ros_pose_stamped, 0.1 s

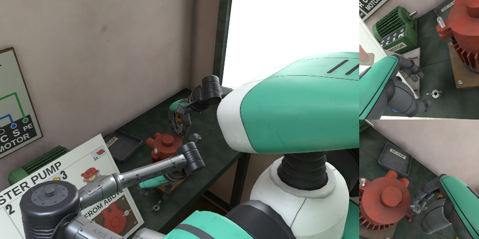R 505 -155 942, 0 0 -100, 100 3 0, 12, tips 16 30 123, 24 57 126, 6 57 125, -10 40 61, -21 40 55. L 410 29 864, 1 -1 -100, -89 -45 -1, 45, tips 15 -17 124, 24 -76 126, 6 -77 125, -10 -40 66, -21 -39 60. Base. Camera -48 386 1584, 57 -55 -61, -69 -72 2
right_pose: {position: {x: 0.5051, y: -0.1550, z: 0.9420}, orientation: {x: 0.696, y: 0.718, z: -0.001, w: 0.001}}
right_gripper: {position: 0.0123}
right_thumb: {thumb_x: 0.0159, thumb_y: 0.0301, thumb_z: 0.1229}
right_index: {index_x: 0.0239, index_y: 0.0573, index_z: 0.1259}
right_middle: {middle_x: 0.0064, middle_y: 0.0573, middle_z: 0.1246}
right_ring: {ring_x: -0.0099, ring_y: 0.0398, ring_z: 0.0610}
right_little: {little_x: -0.0208, little_y: 0.0395, little_z: 0.0551}
left_pose: {position: {x: 0.4102, y: 0.0294, z: 0.8641}, orientation: {x: 0.851, y: -0.525, z: 0.006, w: 0.000}}
left_gripper: {position: 0.0445}
left_thumb: {thumb_x: 0.0148, thumb_y: -0.0171, thumb_z: 0.1244}
left_index: {index_x: 0.0237, index_y: -0.0765, index_z: 0.1258}
left_middle: {middle_x: 0.0062, middle_y: -0.0767, middle_z: 0.1254}
left_ring: {ring_x: -0.0102, ring_y: -0.0404, ring_z: 0.0660}
left_little: {little_x: -0.0212, little_y: -0.0393, little_z: 0.0596}
base: {forward: 0.0000, left: 0.0000, turn_left: 0.000}

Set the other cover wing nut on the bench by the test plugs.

right_pose: {position: {x: 0.5040, y: -0.1552, z: 0.9435}, orientation: {x: 0.637, y: 0.771, z: -0.001, w: 0.001}}
right_gripper: {position: 0.0000}
right_thumb: {thumb_x: 0.0167, thumb_y: 0.0404, thumb_z: 0.1199}
right_index: {index_x: 0.0217, index_y: 0.0471, index_z: 0.1223}
right_middle: {middle_x: 0.0060, middle_y: 0.0513, middle_z: 0.1221}
right_ring: {ring_x: -0.0099, ring_y: 0.0408, ring_z: 0.0580}
right_little: {little_x: -0.0208, little_y: 0.0395, little_z: 0.0531}
left_pose: {position: {x: 0.4097, y: 0.0295, z: 0.8644}, orientation: {x: 0.851, y: -0.525, z: 0.006, w: 0.000}}
left_gripper: {position: 0.0449}
left_thumb: {thumb_x: 0.0146, thumb_y: -0.0171, thumb_z: 0.1244}
left_index: {index_x: 0.0237, index_y: -0.0764, index_z: 0.1258}
left_middle: {middle_x: 0.0062, middle_y: -0.0766, middle_z: 0.1253}
left_little: {little_x: -0.0216, little_y: -0.0399, little_z: 0.0593}
base: {forward: -0.0001, left: 0.0000, turn_left: 0.000}
